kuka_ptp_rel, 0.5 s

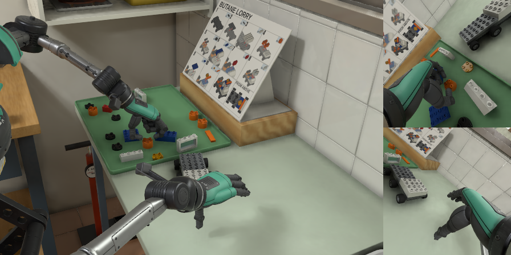R joints 65 55 -73 106 -127 28 -153, 567 -95 65, 26 29 -92, 77 52 38, 96, tips 15 -12 123, 21 106 124, 4 106 125, -13 107 122, -28 104 102. L joints 58 82 -71 131 40 -58 63, 436 269 27, 1 1 -100, -100 -2 -1, 18, tips 17 -24 106, 17 -70 107, 6 -43 75, -10 -40 66, -22 -39 59. Torso joints 266. Base. Camera 391 -802 674, 14 86 -49, 99 -16 1

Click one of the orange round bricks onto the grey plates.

L: PTP_REL {A1 -0.89, A2 0.00, A3 -0.45, A4 -0.22, A5 -1.43, A6 0.53, A7 1.11}
L: GRIP(10.8)
L: SET_thumb({thumb_x 1.0, thumb_y -5.1, thumb_z 0.0})
L: SET_index({index_x 0.6, index_y 6.0, index_z 0.1})
